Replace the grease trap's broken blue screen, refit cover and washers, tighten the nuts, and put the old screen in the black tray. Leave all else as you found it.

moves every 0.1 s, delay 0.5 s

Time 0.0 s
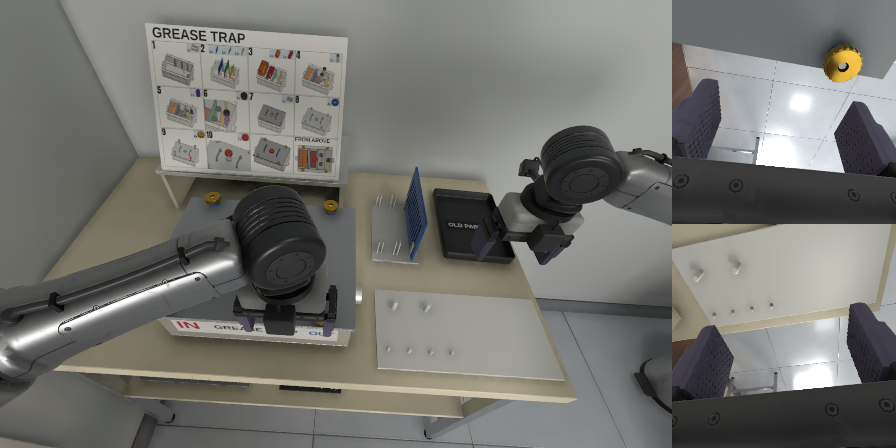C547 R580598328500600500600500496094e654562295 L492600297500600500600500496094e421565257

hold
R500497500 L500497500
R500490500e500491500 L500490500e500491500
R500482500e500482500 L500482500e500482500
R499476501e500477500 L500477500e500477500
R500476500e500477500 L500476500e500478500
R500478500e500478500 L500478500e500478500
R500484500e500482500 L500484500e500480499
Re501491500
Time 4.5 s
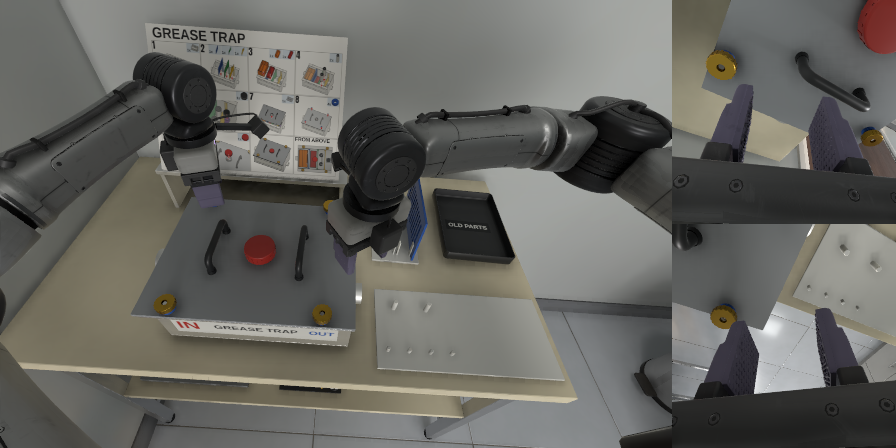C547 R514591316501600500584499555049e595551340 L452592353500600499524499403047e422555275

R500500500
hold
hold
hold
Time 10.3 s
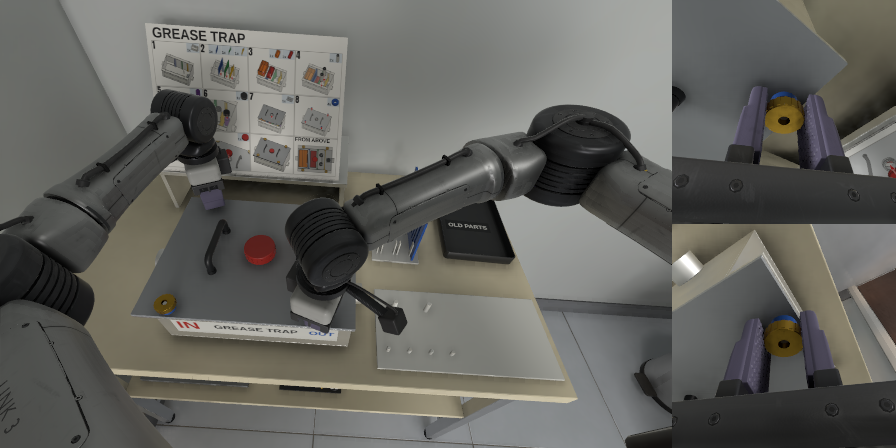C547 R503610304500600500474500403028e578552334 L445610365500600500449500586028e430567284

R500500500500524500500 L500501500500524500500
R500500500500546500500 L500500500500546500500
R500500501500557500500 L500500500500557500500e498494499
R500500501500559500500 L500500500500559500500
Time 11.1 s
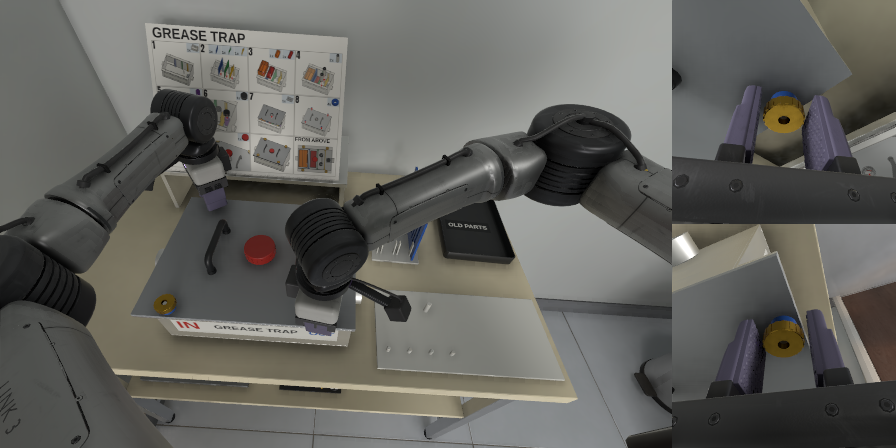C547 R503610304500600500471500404037e578552334 L446610365500600500452500588036e430567284

R500500500500560500500e500502500 L500500500500559500500e499495500
R500500500500559500500 L500500500500559500500
R500500500500559500500 L500500500500559501500
R500500500500559500500 L500500500500559501500
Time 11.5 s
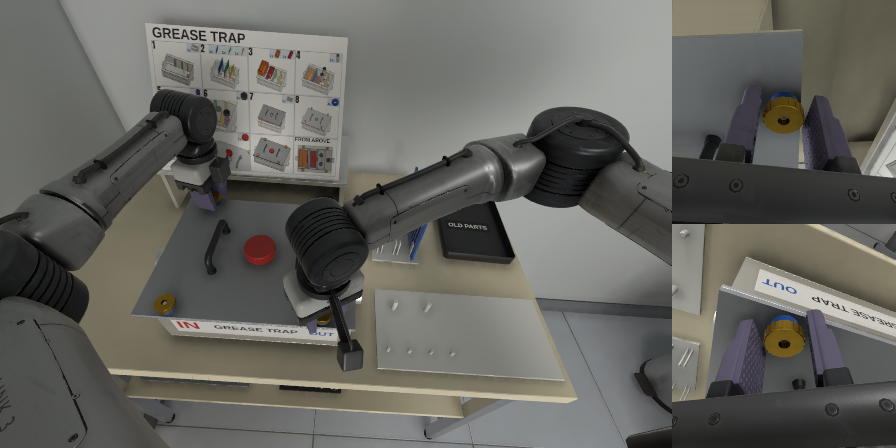C547 R503610304500600500408500461037e578553334 L445610365500600500536500593036e429565284

R500500500500559500500e500502500 L500500500500559500500
R500500500500559500500 L500500500499559500500e500495501
R500500500500559500500 L500500500500558500500
R500500500500559500500 L500499500500559500500
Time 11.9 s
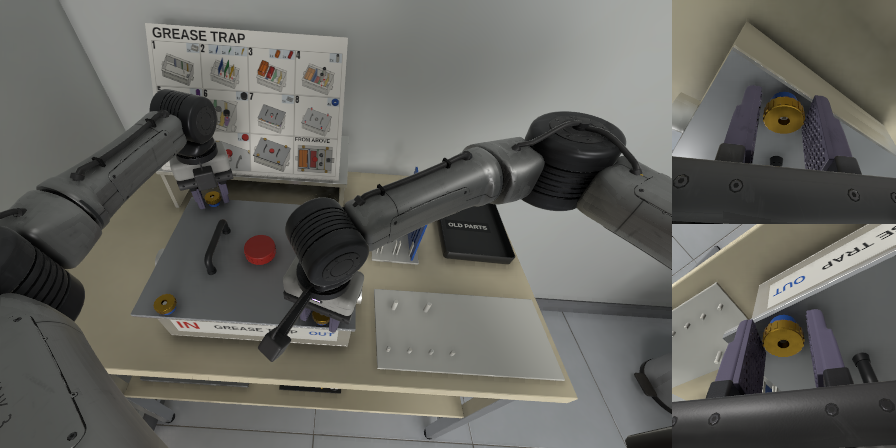C547 R503610304500600500411500546037e579554334 L445610365500600500595500532036e429564284

R500500500499559500500 L500500499500559500500
R500500500500559500500 L500500500500559500500e499496499
R500500500500559500500 L500500500500559500500
R500500500500559500500e501504500 L500499500500559500500
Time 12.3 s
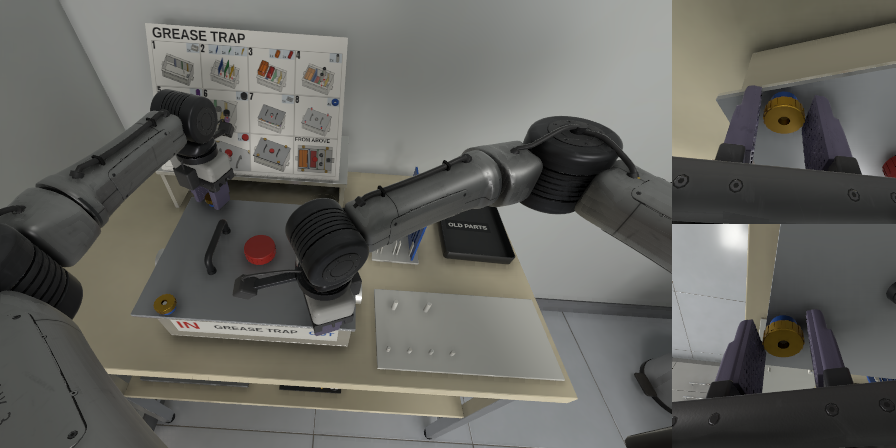C547 R503610304500600500478500598037e579556334 L445610365500600500585500448036e429563285

R500500500500559500500 L500500500500558500500
R500500500500560500500 L500501500500559500500
R500500500500559500500 L500500500500559500500e500496501
R500500500500559500500 L500500500500559500500
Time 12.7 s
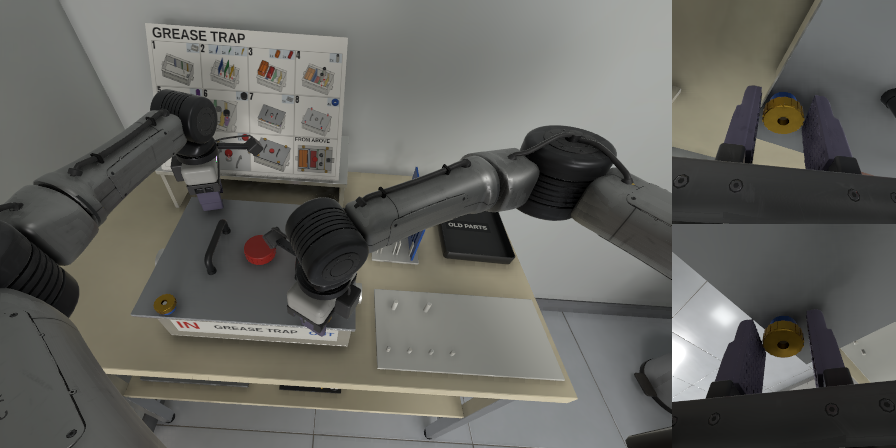C547 R503610304500600500562500579037e579559333 L446610365500600500515500401036e429562285

R500500500500559500500e500506499 L499499500501559500500
R500501500500555500464 L500500500501555500464
R500500500500535500500 L500500500500535500500
L500500500500513500500
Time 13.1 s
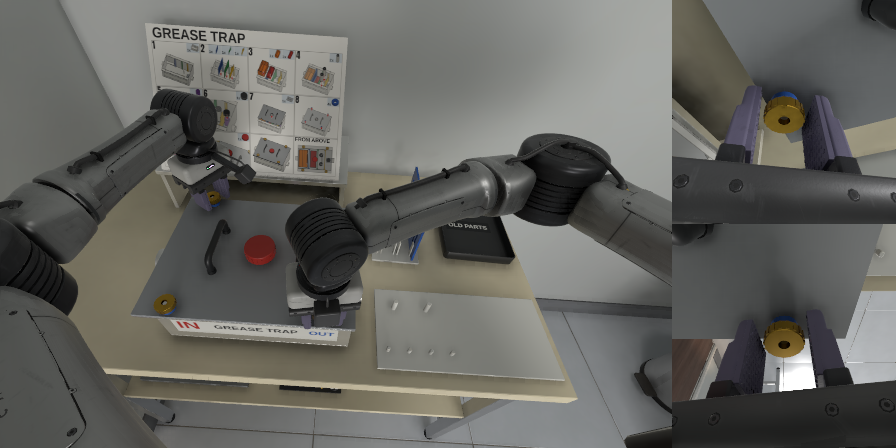C547 R503610304500600500600500503037e579562333 L446610365500600500434500425036e429561285

R500500500500502500500 L500500500
hold
hold
hold
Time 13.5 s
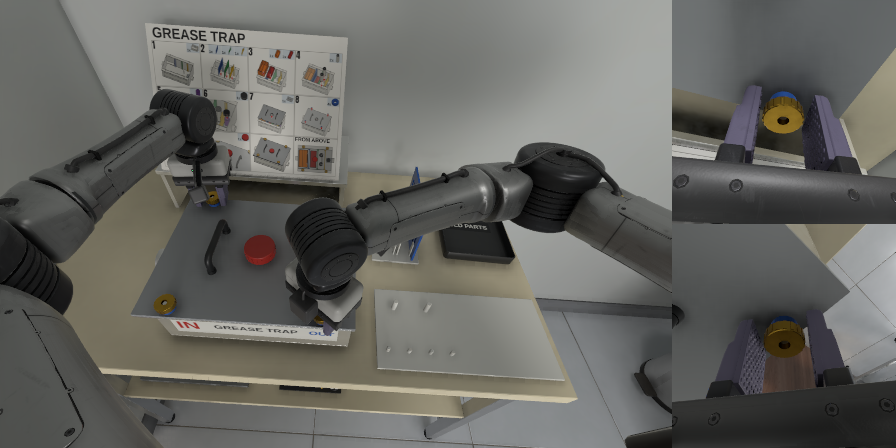C547 R503610304500600500571500430036e579565333 L445610365500600500400500496036e428560284

hold
R500500500500475500500 L500500501500476500500
R500500500500451500500 L500500501500451500500e500498500
R500500500500442501500 L500500501500441500500
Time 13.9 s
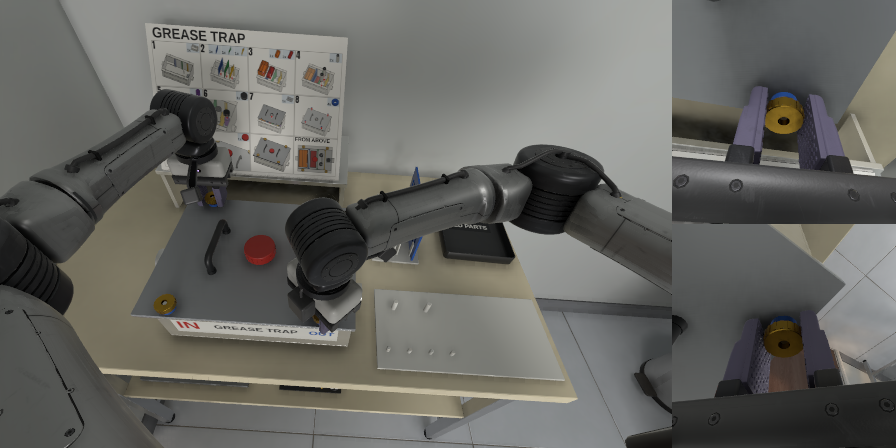C547 R503610304500600500568500427028e579565333 L445610364500600500400500501027e428560284

R500500500500442501500e501491502 L500500500500441500500
R500500500500441500500 L500500500500441500500
R500500500500440500500 L499500500500440500500
R500500500500440500500 L499500500500440500500
R500500500500441500500e500491501 L499500500500441500500e500501500
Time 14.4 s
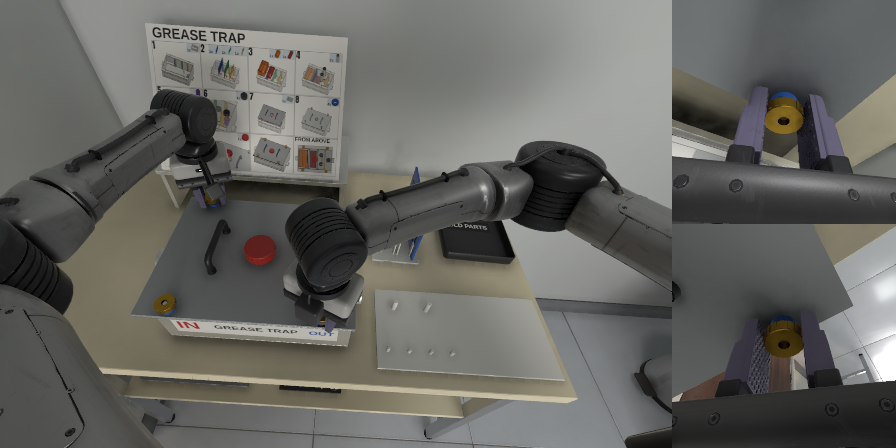C547 R503610304500600500593500464028e579564333 L445610364500600500410500457027e428560285

R500500500500441500500 L499500500500441500500
R500500500500441500500 L499500500500441500500
R500500500500441500500 L499500500500441500500
R500500500500441500500e500493501 L499500500500441500500e500501499
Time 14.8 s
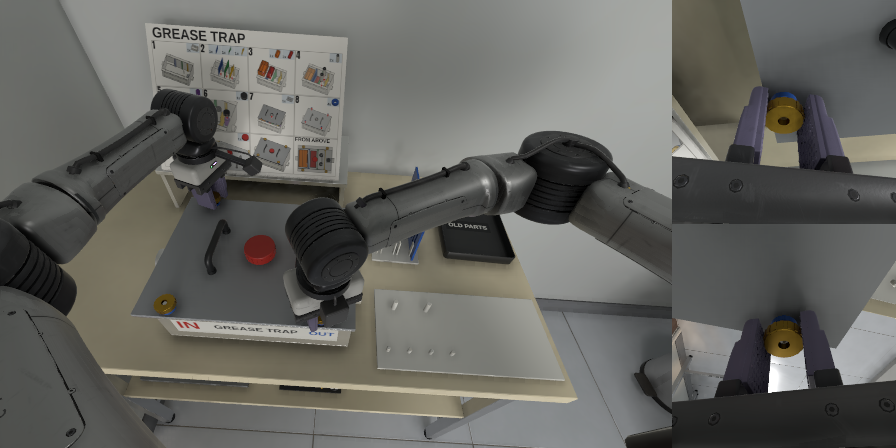C547 R503610304500600500587500549028e579561333 L446610365500600500476500403027e428561285

R500500500500441500500 L499500500500441500500
R500500500500441500500 L500500499500441500500
R500500500500441500500 L500500499500441500500
R500500500500441500500e500494500 L500500499500441500500e500501500
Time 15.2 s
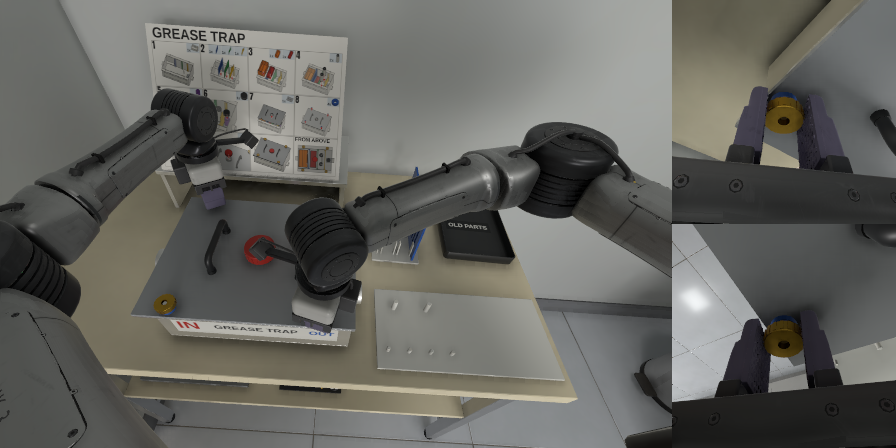C547 R503610304500600500519500598028e579558333 L446610365500600500558500419027e429562285

R500500500500441500500 L500500499500441500500
R500500500500441500500 L500500499500440500500
R500500500500441500500 L500500499500441500500
R500500500500441500500 L500500500500441500500e500501499
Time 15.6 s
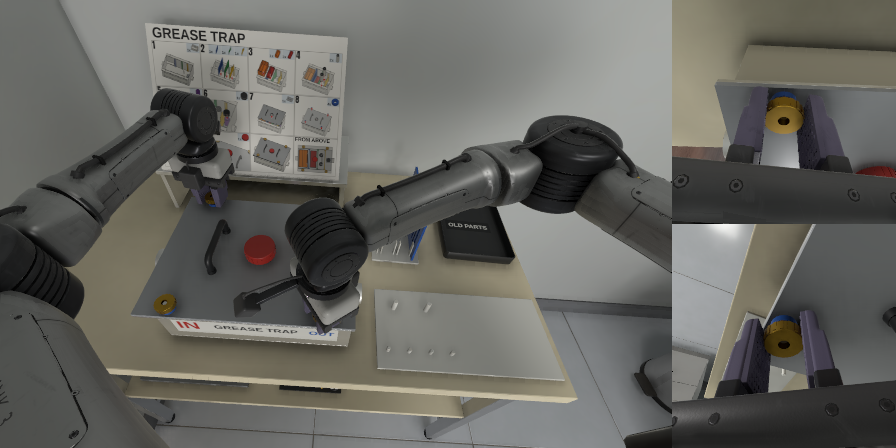C547 R503610304500600500436500577028e579556334 L445610365500600500600500493027e429563285

R500500500500441500500 L500500500500441500500
R500500500500441500500e499493500 L500500500500441500500
R500500500500441500500 L501500500500441500500
R500500500500441500500 L500500500500442500500e501502501
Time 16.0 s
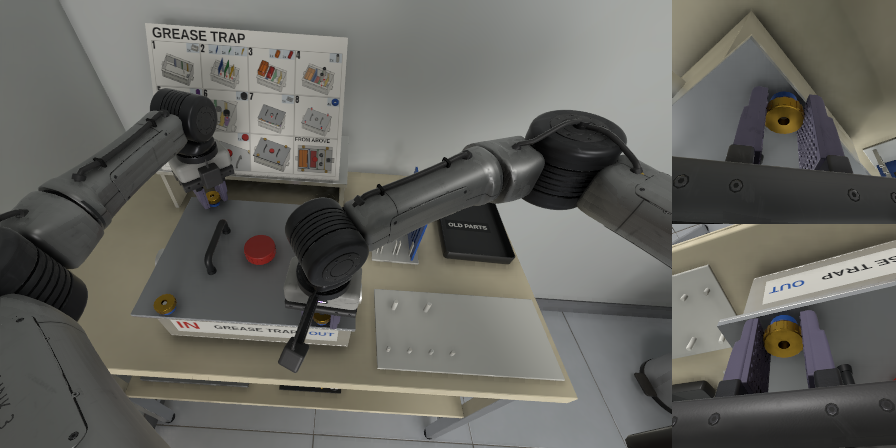C547 R503610304500600500400500501028e578554334 L445609365500600500569500573027e429564285

R500500500500441500500 L500500500500441500500
R500500500500445500510 L500500500500445500510
R500500500500465500508 L500500500500465500509
R500500500500487500500
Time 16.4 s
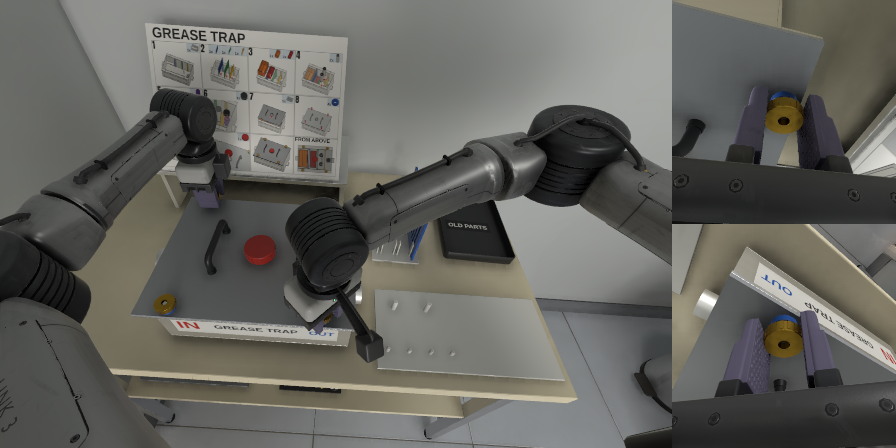C547 R503610304500600500435500424028e578552334 L445609365500600500489500599027e429566285

L500500500500498500500
R500500500500500500500
hold
R500500500500504500500 L500500500500504500500
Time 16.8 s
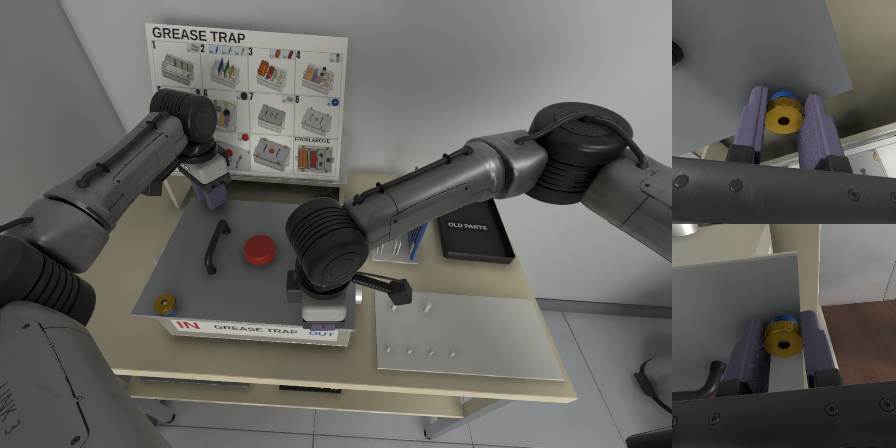C547 R503610304500600500510500401030e578552334 L445609364500600500420500561027e430567284

R500500500500524500500 L500500500500524500500
R500500501500546500500 L500500500500546500500e499495501
R500500500500557500500 L500500500500557500500
R500500500500559500500e500500500 L500499501500559500500
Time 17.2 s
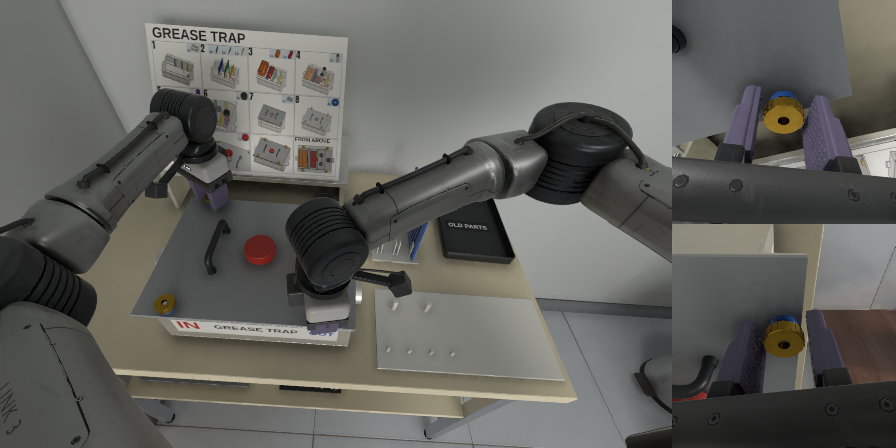C547 R503610304500600500515500401036e578552334 L445609365500600500418500557036e430567284

R500500500500559500500 L500500500500559500500
R500500500500559500500 L500500500500559500500
R500500500500559500500 L500500500500559500500e499495501
R500500500500560500500e500501500 L500500500500559500500
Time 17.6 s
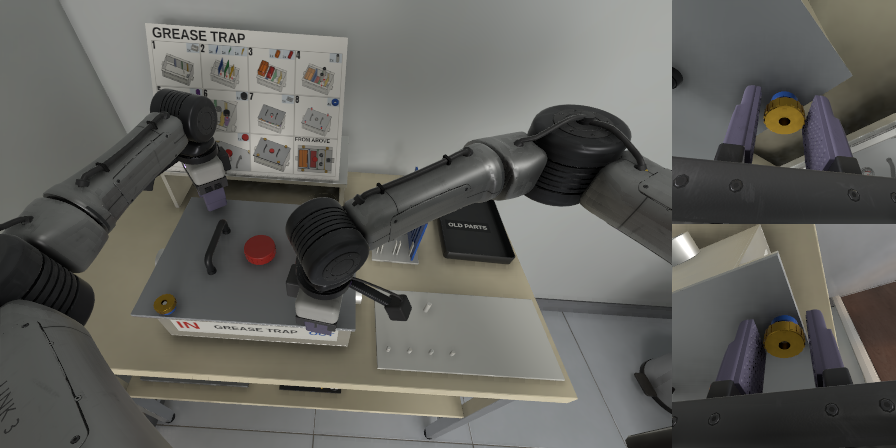C547 R503610304500600500471500404036e578552334 L445609364500600500451500587036e430567284

R500500500500560500500 L500500500500560500500
R500500500500559500500 L500500500500559500500
R500500500500559500500 L500500500500559500500
R500500500500559500500e500502500 L500500500500559500500e499494500
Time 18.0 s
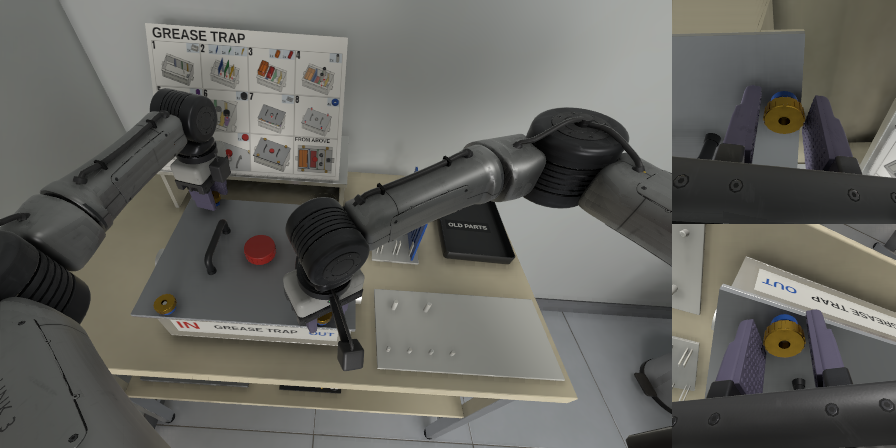C547 R503610304500600500408500461036e579553334 L445609365500600500535500594036e429565284

R500500500500559500500 L500500500500559500500
R499500500500559500500 L500499500500559500500
R500500500499559500500 L500500500500559500500
R500500500499559500500e501504500 L500500500500559500500
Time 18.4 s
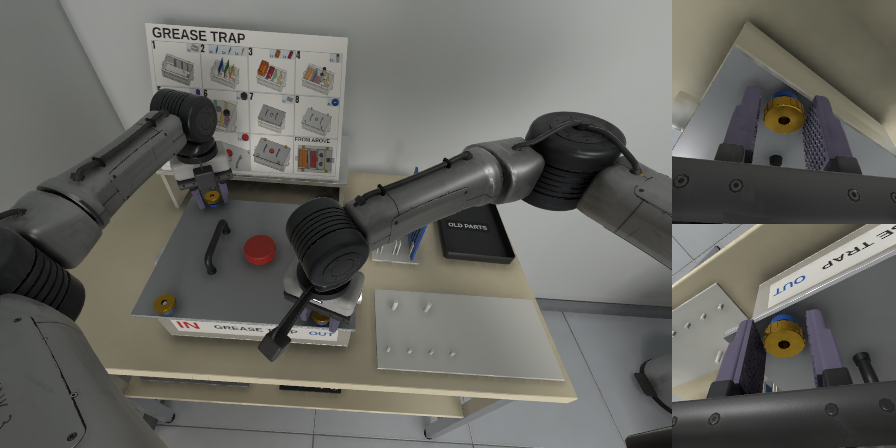C547 R503610304500600500411500546036e579555334 L445609365500600500594500533036e429564284

R500500500500559500500 L500500500500559501500
R500500500500558500500 L500500500500559501500
R500500499500559500500e501504500 L500500500500559500500e499496500
R500500500500560500500 L500500500500559500500
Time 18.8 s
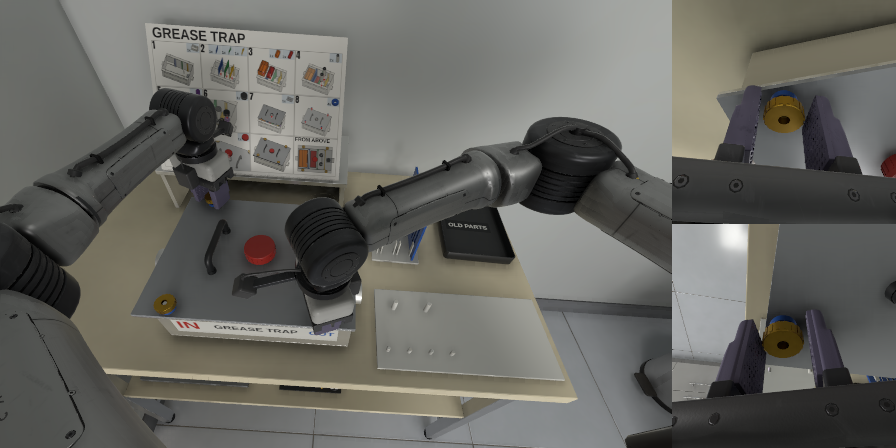C547 R503610304500600500479500598036e579556334 L445609365500600500586500449036e429562284

R500500500500559500500 L499500500500559500500
R500500500500559500500 L500500500500560500500
R500500500500559500500e501505499 L500500500500559500500e499496500
R500500500500559500500 L500500500500559500500
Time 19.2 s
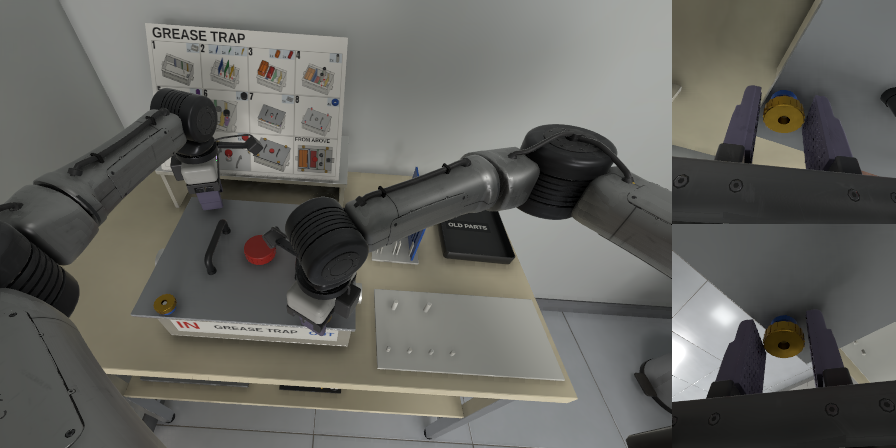C547 R503610304500600500561500579036e579559333 L445609365500600500515500401036e429562285

R500500501500559500500 L500500500500559500500
R500500500500555500464 L500500500500555500464
R501500500500535500500 L500500500500534500500
R500500500 L500500500500513500500
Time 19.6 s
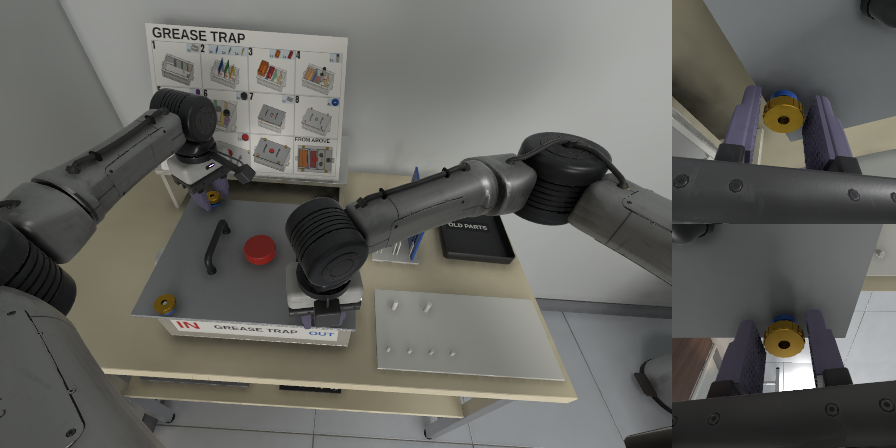C547 R503610304500600500600500504036e579561333 L445609365500600500434500425036e428561285

hold
hold
hold
hold
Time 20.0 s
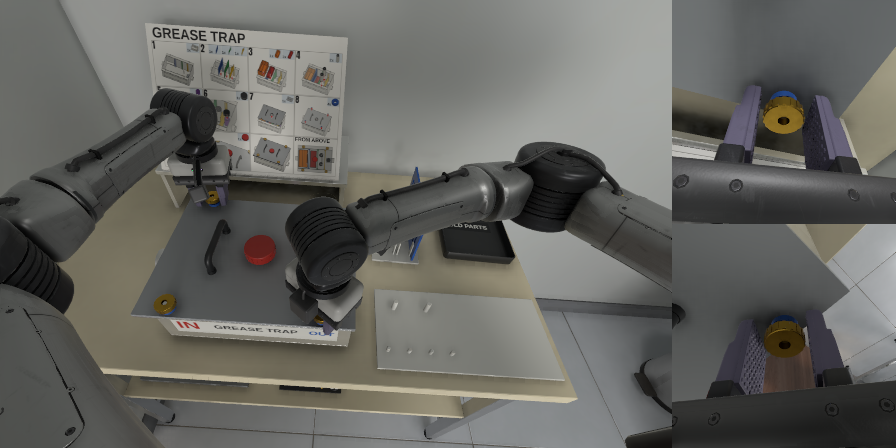C547 R503609304500600500571500430036e579564333 L445609365500600500400500496036e428560285

hold
R500500500500476500500e500493501 L500500500500476500500e499498499
R500500500500452500500 L500500500500451500500
R500500500500442500500 L500500500500442500500
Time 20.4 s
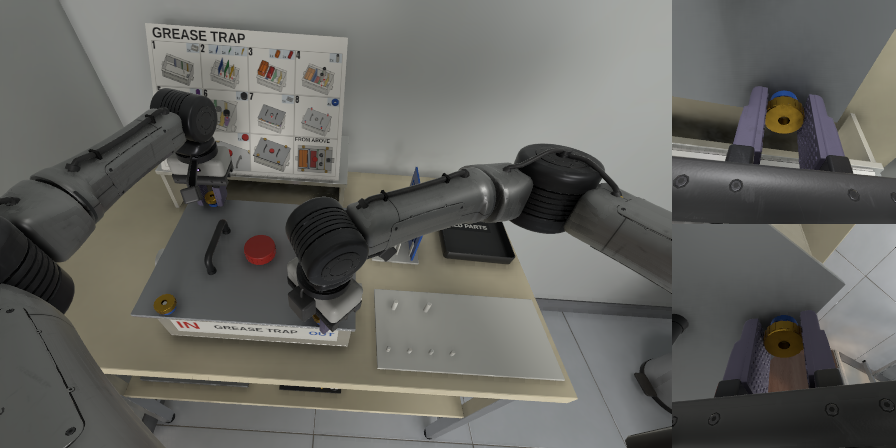C547 R503609304500600500568500427028e579565333 L445609365500600500400500501027e428560285

R500500500500441500500 L500500500500441500500
R500500500500440500500e499491501 L500500500500440500500e500500500
R500500500500441500500 L500500500500441500500
R500500500500441500500 L500500500500441500500
R500500500500441500500 L500500500500441500500
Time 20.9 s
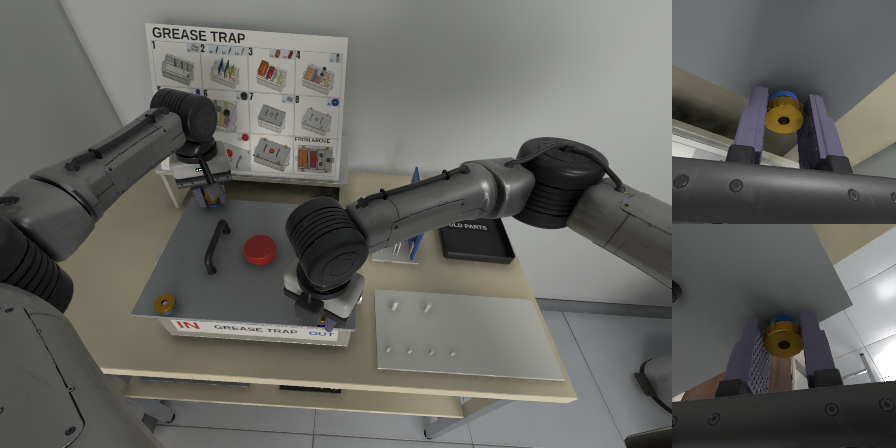C547 R503609304500600500593500464028e579563333 L445609365500600500410500457027e428560285

R500500500500441500500e499492501 L500500500500441500500e501501501
R500500500500440500500 L500500500500441500500
R500500500500440500500 L500500500500440500500
R500500500500441500500 L500500500500440500500
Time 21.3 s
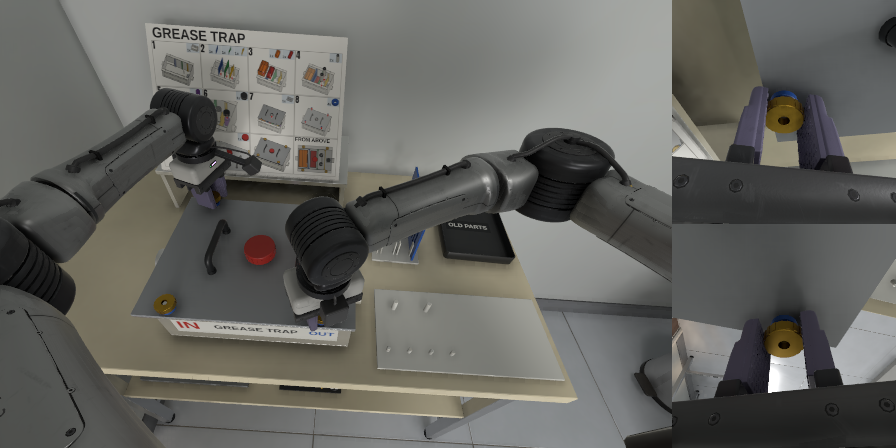C547 R503609304500600500587500548028e579560333 L445609365500600500475500403027e428560285

R500500500500441500500 L500500500500441500500e500501500
R500500500500441500500 L500500500500441500500
R500500500500441500500e501493501 L500500500500441500500
R500500501500440500500 L500500500500441500500
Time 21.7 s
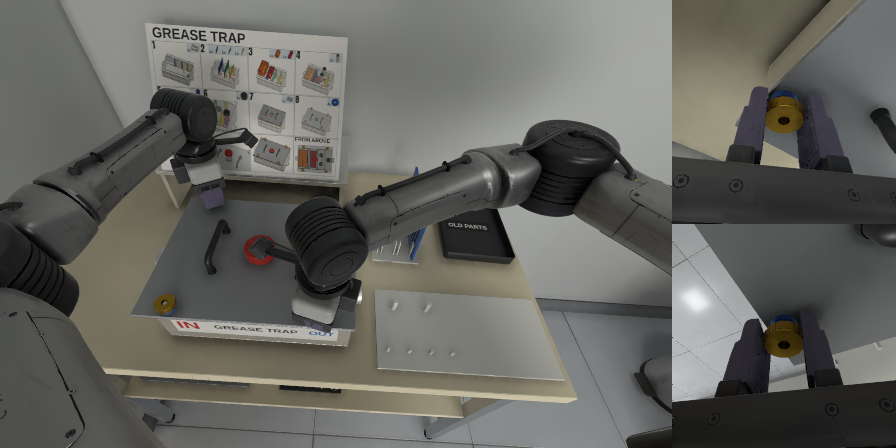C547 R503609304500600500519500598028e579557334 L445609365500600500558500419027e429562285

R500500501500441500500 L500500500500441500500e500501500
R500500501500441500500 L500500500500441500500
R500500501500441500500 L500500500500441500500
R500500501500441500500e500496500 L500500500500441500500
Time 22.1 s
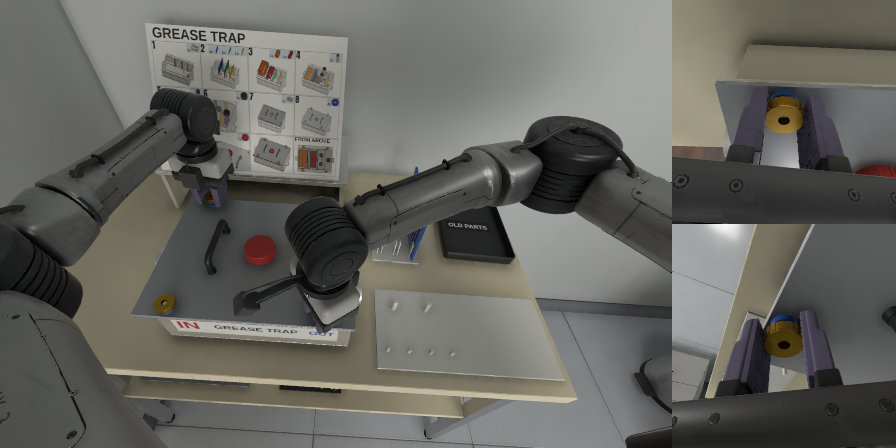C547 R503609304500600500437500577028e579556334 L445609365500600500600500493027e429563285

R500500501500441500500 L500500500500440500500
R500500501500441500500 L500500500500441500500
R500500501500441500500 L500500500500441500500
R500500501500441500500e500496500 L500500500500441500500e499501499
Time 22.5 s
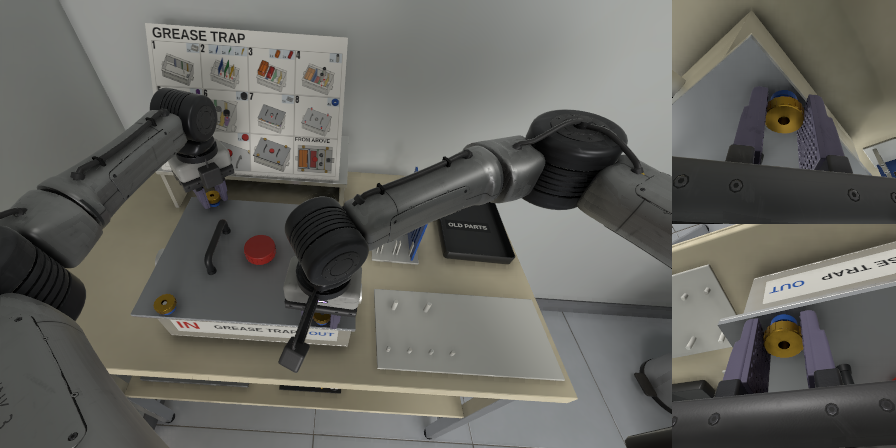C547 R503609304500600500400500501028e578554334 L445609365500600500569500572027e429564285

R500500501500441500500 L500500500500441500500
R499500500500445500510 L500500500500445500510
R499500500500465500508 L500500500500465500509
R499500500500487500500 L500500500500487500500
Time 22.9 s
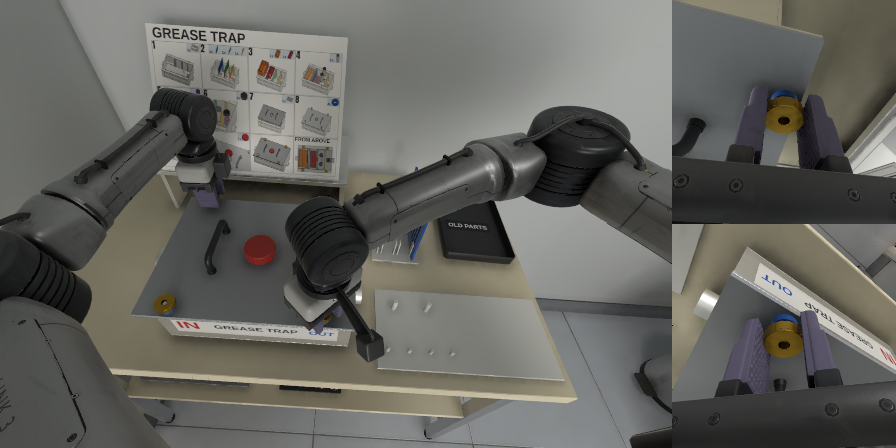C547 R503609304500600500435500424028e578553334 L445609365500600500489500599027e429565285

hold
hold
R500500500
R501500500500504500500 L500500500500504500500
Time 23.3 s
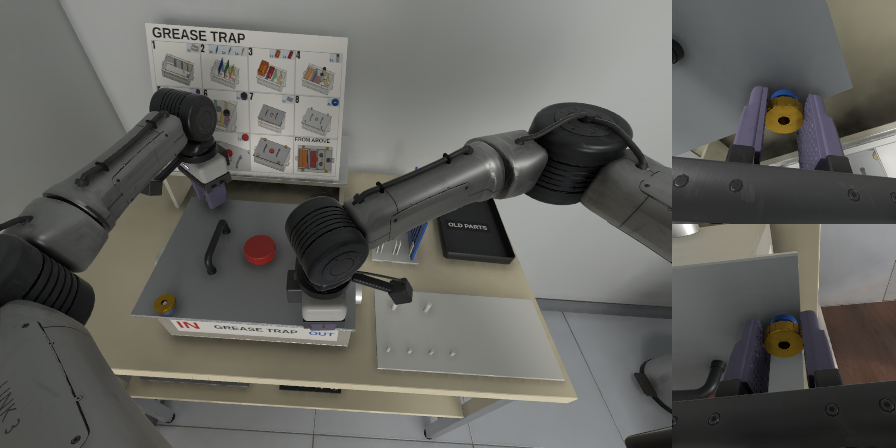C547 R503609304500600500511500401028e578552334 L445609365500600500420500560027e430567285

R501500500500524500500e502498501 L500500500500524500500
R500500500500546500500 L500500500500546500500
R499500500500557500500 L500500500500557500500
R500500500500559500500 L500500500500559500500e499495500
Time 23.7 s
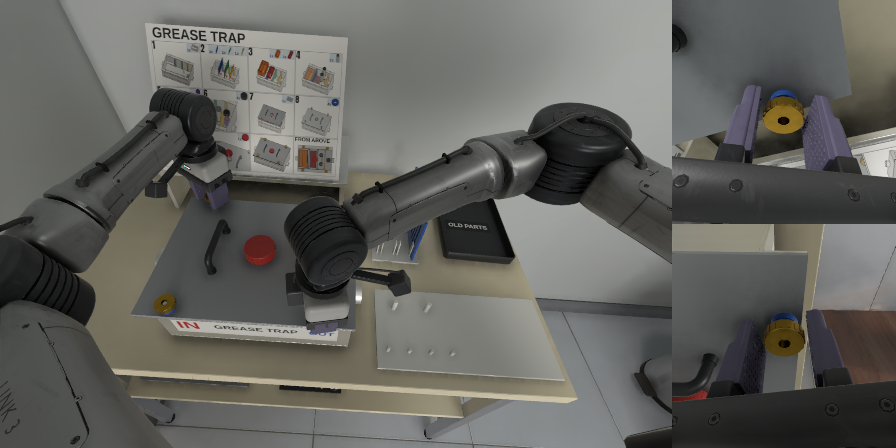C547 R503609304500600500516500401036e578552334 L445609365500600500417500556036e430567284

R500500500500560500500 L500500500500560500500
R500500500500559500500e500500500 L500499500500559500500
R500500500500559500500 L500500500500559500500
R500500500500559500500 L500500500500559500500e499495500
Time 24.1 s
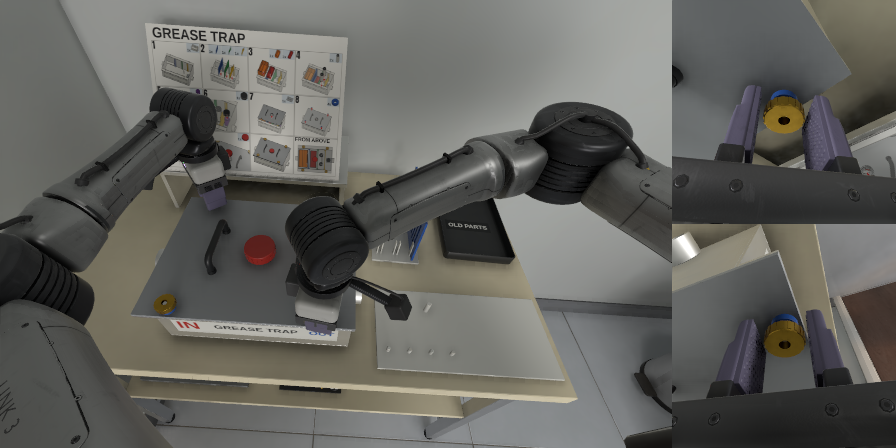C547 R503609304500600500471500404036e578552334 L445609365500600500450500587036e430567284

R500500500500559500500 L500500500500559500500
R500500500500559500500 L500500500500559500500
R500500500500559500500 L500500500500559500500
R500500500500559500500e500502500 L500500500500559500500e499495500
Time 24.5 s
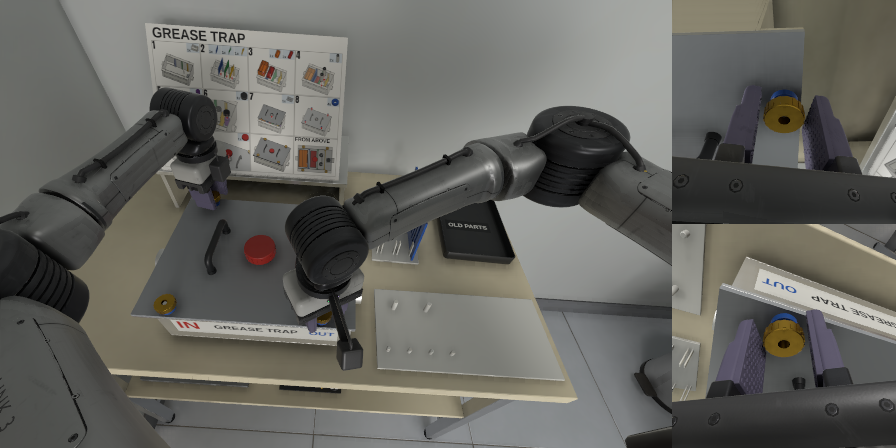C547 R503609304500600500408500462036e578553334 L445609365500600500535500593036e429565284

R500500500500559500500 L500500500500559500500
R500500500500559500500 L499500500500559500500
R500500500500559500500 L500500500500559500500
R500500500500559500500e501504500 L500500500500559500500
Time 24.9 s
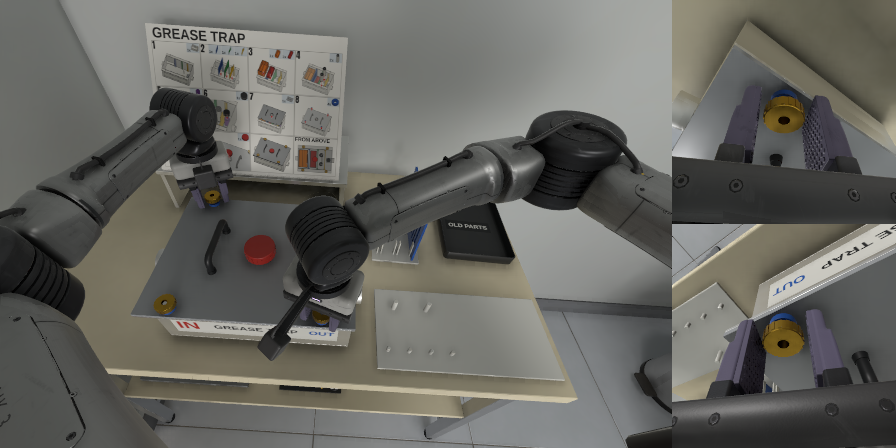C547 R503609304500600500411500546036e579554334 L445609365500600500595500532036e429564284

R500500500499559500500 L500500500500559500500
R500500500499559500500e500503500 L500500500500559500500e499494499
R500501500500559500500 L500500500500559500500
R500500500500559500500 L500499500500559500500
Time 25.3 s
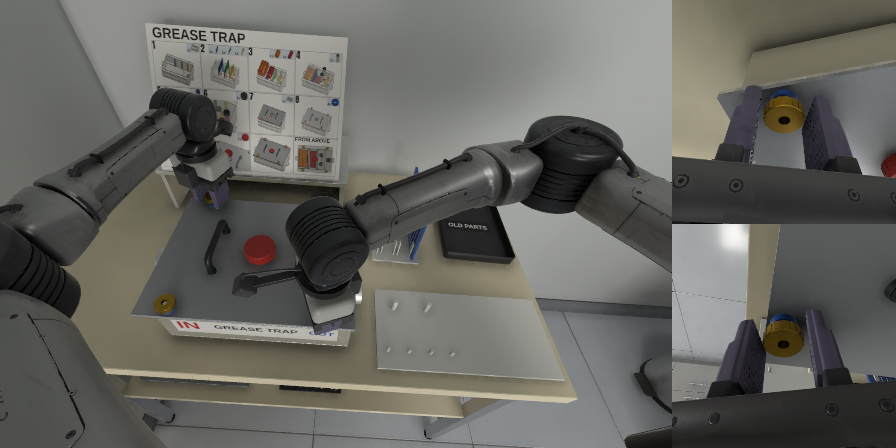C547 R503609304500600500479500598036e579556334 L445609365500600500586500448036e429562284

R500500500500559500500 L500500500500559500500
R500500500500559500500e499504499 L500500500501559500500
R500500500500559500500 L500500500501559500500
R500500500500559500500 L500500500500559500500e500496501
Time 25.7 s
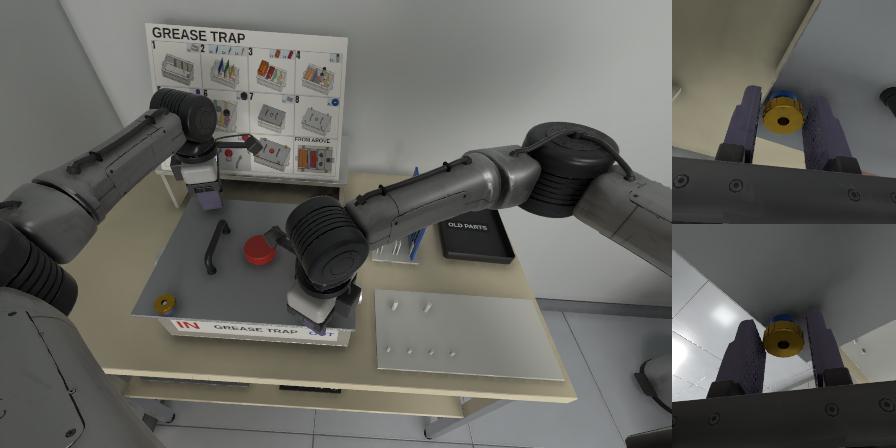C547 R503609304500600500561500579036e579558334 L446609365500600500515500401036e428561285

R500500500500559500500 L500500500500559501500
R500500500500555500464 L500500500500555500464
R500500500500535500500 L500500500500535500500
R500500500500513500500 L500500500
